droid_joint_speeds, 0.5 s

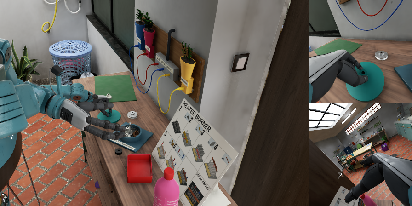R joints 124 20 -115 132 -141 112 30, 508 -108 449, 92 30 -25, 31 -95 -3, 96, tips 15 -12 123, 21 106 124, 4 106 125. L joints -10 30 15 97 7 -46 80, 423 515 28, 46 -18 -87, -37 -93 0, 9, tips 15 -29 124, 16 -61 125, 7 -44 63. Torso joints 327. Base. Camera 559 -697 877, 7 84 -54, 100 -6 5

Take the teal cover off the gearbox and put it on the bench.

[0.00, 0.00, 0.00, 0.00, 0.00, 0.00, 0.00, 0.00, 0.000, 0.000, 0.000, 0.000, 0.000, 0.000, 0.000, 0.000, 0.000, 0.00, 0.00, 0.00, -0.01, 0.00, 0.01, 0.00, 0.88, -0.007, 0.046, 0.014, -0.008, -0.047, 0.018, 0.000, 0.000, 0.000, 0.000, 0.000, 0.000, 0.000]
